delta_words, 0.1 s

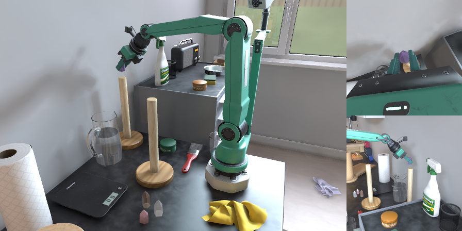R -223 268 1076, -61 70 38, 53 0 85, 24. Camera 1398, 0 42 91, 100 0 0

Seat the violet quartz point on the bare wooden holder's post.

R right 6 up 6 near 10 ccw 1 close 7
